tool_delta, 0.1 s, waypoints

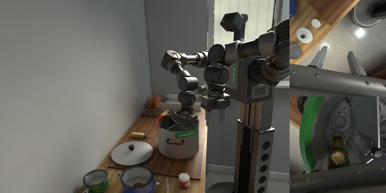R 194 567 1020, 0 100 0, -64 0 77, 41. L 268 395 781, 0 100 0, 96 0 26, 54. Base. Camera 709, -3 31 95, 100 9 0

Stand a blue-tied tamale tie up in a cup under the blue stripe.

R500501459501500500500 L500500499500501500500 B500500500
